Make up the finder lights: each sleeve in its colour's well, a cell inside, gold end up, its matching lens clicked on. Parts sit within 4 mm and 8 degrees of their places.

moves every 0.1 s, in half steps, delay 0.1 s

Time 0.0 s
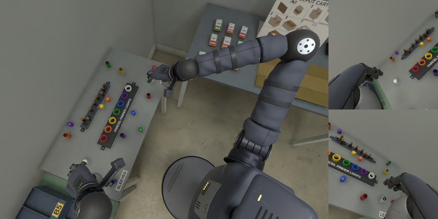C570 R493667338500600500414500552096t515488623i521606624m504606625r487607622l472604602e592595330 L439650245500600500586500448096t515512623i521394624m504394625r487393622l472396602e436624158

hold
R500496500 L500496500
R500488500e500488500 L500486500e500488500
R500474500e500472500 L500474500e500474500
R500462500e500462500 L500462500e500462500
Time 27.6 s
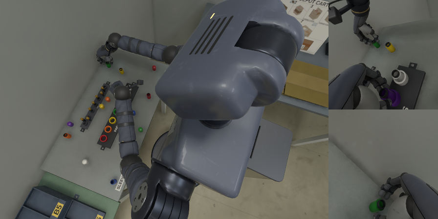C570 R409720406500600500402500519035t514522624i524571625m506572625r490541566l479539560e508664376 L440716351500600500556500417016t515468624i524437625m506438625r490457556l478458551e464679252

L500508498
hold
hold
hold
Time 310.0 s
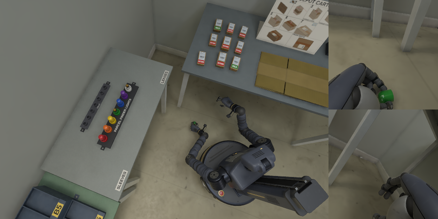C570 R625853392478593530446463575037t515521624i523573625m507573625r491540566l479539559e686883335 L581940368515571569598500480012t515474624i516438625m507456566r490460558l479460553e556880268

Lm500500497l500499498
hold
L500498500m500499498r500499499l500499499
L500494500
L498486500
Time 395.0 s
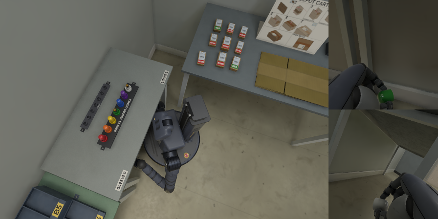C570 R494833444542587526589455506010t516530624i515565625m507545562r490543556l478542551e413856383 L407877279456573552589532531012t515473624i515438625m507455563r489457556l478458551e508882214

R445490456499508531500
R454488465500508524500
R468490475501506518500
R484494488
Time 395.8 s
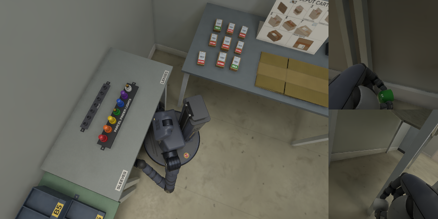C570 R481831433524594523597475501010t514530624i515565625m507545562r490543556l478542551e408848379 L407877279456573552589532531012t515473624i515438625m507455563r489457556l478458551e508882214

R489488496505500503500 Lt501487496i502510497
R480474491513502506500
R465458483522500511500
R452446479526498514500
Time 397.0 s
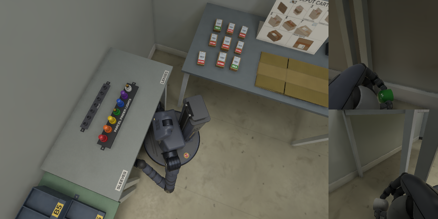C570 R454801421498574567599493510010t515530624i515565625m507545562r490543556l478542551e405841363 L407877279456573552589532531011t515472624i516437626m507455563r489457556l478458551e508882214

R450458463526480496500
R450460463525478492500e511520476
R452466463525478490500e510524500
R452470461523478488500e509524507
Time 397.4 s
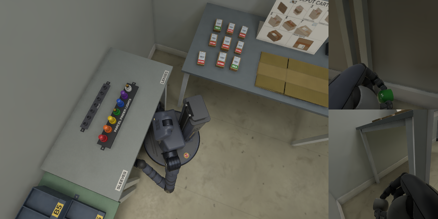C570 R442791412488558581596484525010t515530624i515565625m507545562r490543556l478542551e407845358 L407877279456573552589532531011t515472624i516437626m507455563r489457556l478458551e508882214

R453470459521478489500e508520489
R453472457521476489500e511518476
R455476454520476487500e514522472 Lt502489498i501512497
R455478454520478487500
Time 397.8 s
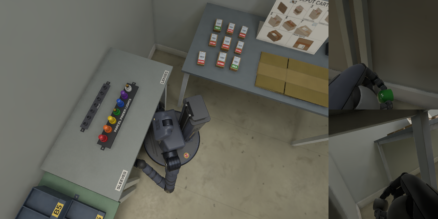C570 R433785404480547586589473536010t515530624i515565625m507545562r490543556l478542551e410850355 L407877279456573552589532531011t515472624i516437626m507455563r489457556l478458551e508882214

R456480452520476487500
R458482450520476487500
R458482448520476487500
R459482446521476489500
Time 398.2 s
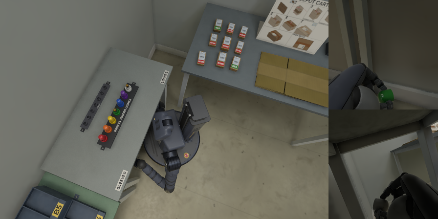C570 R423781393469536588579458546010t515530624i515565625m507545562r490543556l478542551e413854349 L407877279456573552589532531012t516473624i515437626m507455563r489457556l478458551e508882214

R461484443521474489500e512514486
R461486443521474489500e503506506
R463488441521476489500t502509498e503506504
R462488439519474489500e506506489
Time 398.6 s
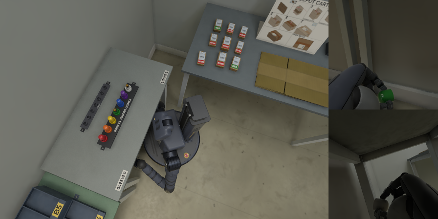C570 R414777380455526585565444551010t515530624i515565625m507545562r490543556l478542551e415856348 L407877279456573552589532531012t516473624i515437626m507455563r489457556l478458551e508882214

R464488437519474489500e500498498
R466488436521474489500e497496505
R466490436521474491500e503502493
R468490434519474491500e507502483
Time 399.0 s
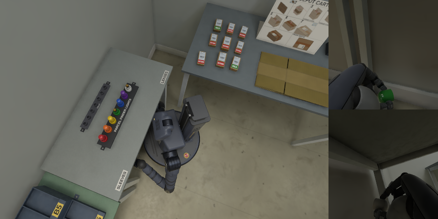C570 R406774366441518579550432553010t516529624i515565625m507545562r490543556l478542551e415856346 L407877279456573552589532531012t516473624i515437626m507455563r489457556l478458551e508882214

R469490432519472491500e497492496
R471490432519472491500e492488501
R473492429519474491500e493488497 Lt501488497
R475492427519472491500e491482497
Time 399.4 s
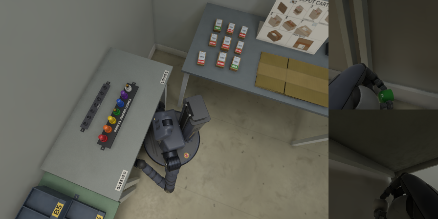C570 R399772350427511568535421551010t516529624i515565625m507545562r490543556l478542551e415854345 L407877279456573552589532531012t516473624i515437626m507455563r489457556l478458551e508882214

R479492426519472493500e493484495
R480492424517472493500e495484491
R482494422517472493500e493480491
R486492419517470493500e489474494
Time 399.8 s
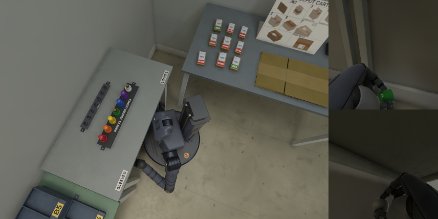C570 R394770331414507551519412544010t516529624i515565625m507545562r490543556l478542551e413850344 L407877279456573552589532531012t516473624i515437626m507455563r489457556l478458551e508882214

R489494417517470493500e485466494
R493494418515470494500e487464492
R496496434513476494500e487468496
R499496452510482497500e488470500
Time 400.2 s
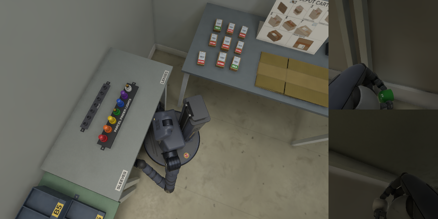C570 R392769313406506533507407536010t516529624i515565625m507545562r490543556l478542551e410843342 L407877279456573552589532531012t516473624i515437626m507455563r489457556l478458551e508882214

R498498476e492482501
R499498492
Lt500488497
hold
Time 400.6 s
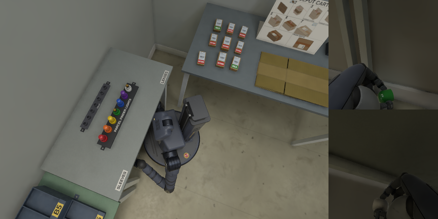C570 R392768309405506529505406534010t516529624i515565625m507545562r490543556l478542551e409840342 L407877279456573552589532531012t516473624i515437626m507455563r489457556l478458551e508882214

Rt500510497
Re516526483
Re535552464
Re546560457
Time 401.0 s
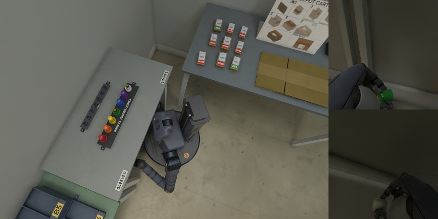C570 R392768309405506529505406535010t515530624i515565625m507545562r490543556l478542551e413846338 L407877279456573552589532531012t515473624i515437626m507455563r489457556l478458551e508882214

Re550556456
Re552550456
Re540534468
hold
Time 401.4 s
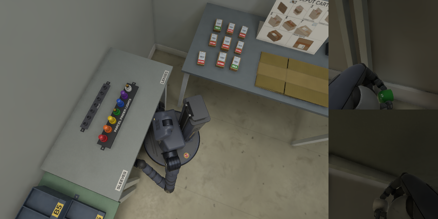C570 R392768309405506529504406535010t515530624i515565625m507545562r490543556l478542551e423856330 L407877279456573552589532531012t515473624i515437626m507455563r489457556l478458551e508882214

hold
hold
B499500497
B497500486
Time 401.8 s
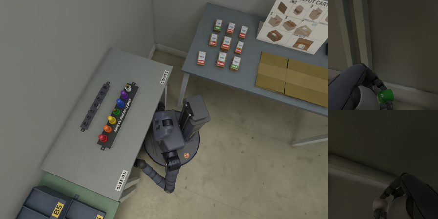C570 R392768309405506529505406535010t515530624i515565625m507545562r490543556l478542551e424856330 L407877279456573552589532531012t515473624i515437626m507455563r489457556l478458551e508882214

B494500469
R500500502 L500500502 B490500452
B487501441
B486501435
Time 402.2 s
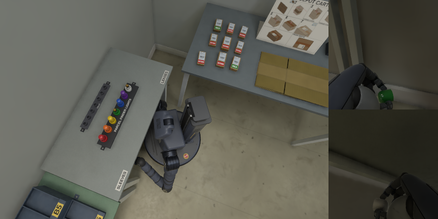C570 R395768323408506539508406534010t515530624i515565625m507545562r490543556l478542551e429856342 L407877291461573557592532522012t515473624i515437626m507455563r489457556l478458551e499882216

R500500502 L498500502 B486501437
B488501444
L500498500 B490500456
R500500498i502489496 B494500472
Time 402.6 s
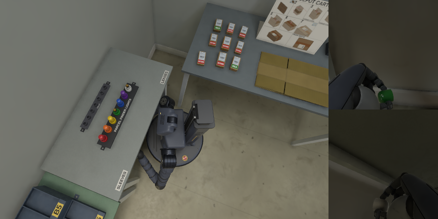C570 R403768346417506555514406532010t515530624i515565625m507545562r490543556l478542551e440856358 L409877313472573563595532505012t515473624i515437626m507455563r489457556l478458551e486882222

L500500498
R499500496 L499502496
R500500498
hold
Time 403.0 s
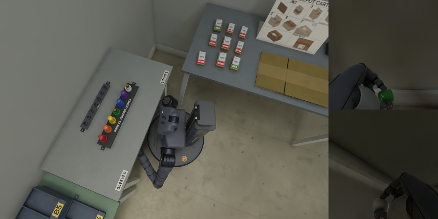C570 R405768350419506558515406531011t515529624i516564625m507545562r490543556l478542551e441856359 L410877316474573564595532502012t515473624i515437626m507455563r489457556l478458551e485882222

hold
B499500499
B493500494
B482500484
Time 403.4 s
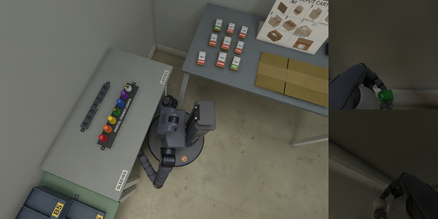C570 R406769350419506558515406531011t515529624i516564625m507545562r490543556l478542551e442856359 L411877316475573564595532501012t515473624i515437626m507455563r489457556l478458551e486882222

R502498500 B470501473
R502498502 B459501463
L500498502 B450502456
B442503450
